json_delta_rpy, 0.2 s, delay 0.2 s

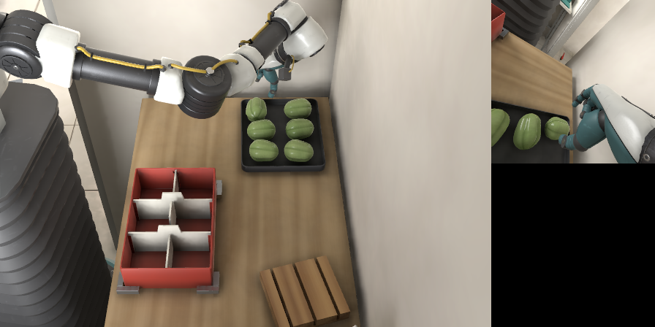R 338 -569 131, 11 6 -99, 19 98 8, 40, tips 15 9 125, 15 84 126, 6 43 74, -10 40 66, -22 39 60. Base. Camera -809 -720 1140, 66 10 -74, 15 -99 0

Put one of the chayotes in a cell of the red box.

{"arm": {"position": {"x": 0.6, "y": -0.2, "z": -0.3}, "grip": 0.42}, "base": {"forward": 6.8, "left": 0.3, "turn_left": 0.4}}
